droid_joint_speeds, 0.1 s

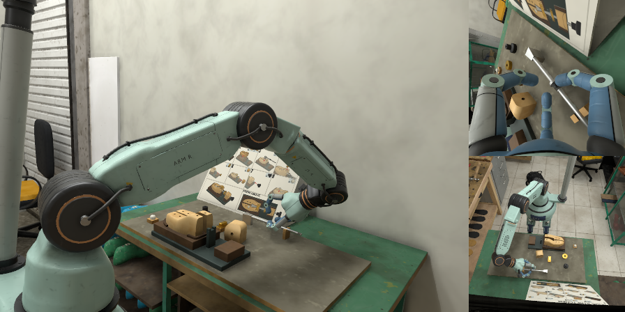R joints 16 55 65 52 80 51, 598 16 59, 0 79 -61, 0 -61 -79, 30, tips 0 -23 133, 20 12 133, -20 11 133. Torso joints 283. Base. Camera -269 -555 465, 75 64 -20, 66 -75 5

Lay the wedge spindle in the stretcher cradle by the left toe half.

[0.00, 0.11, -0.03, 0.01, -0.05, -0.07, 0.79, 0.000, 0.000, 0.000, 0.000, 0.000, 0.000, 0.000, 0.000, 0.000, 0.000, 0.000, 0.000, 0.00]
